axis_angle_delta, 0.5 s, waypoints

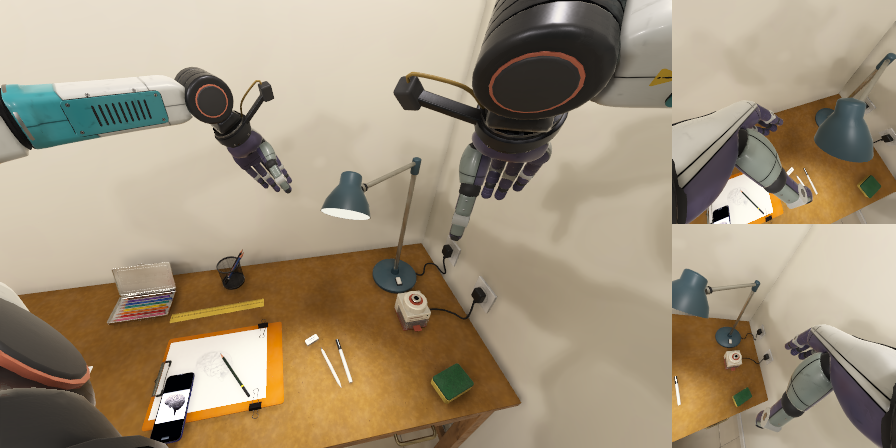R 445 74 1382, 0 0 -100, 100 0 0, 93, tips 15 -10 122, 21 103 119, 4 105 123, -13 105 119, -28 101 98. L 460 430 1291, 11 -60 -79, -64 -65 41, 93, tips 15 9 122, 21 -104 119, 3 -105 123, -13 -106 119, -29 -102 98. Camera 98 49 1591, 64 45 -62, 57 -82 0

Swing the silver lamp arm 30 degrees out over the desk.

done
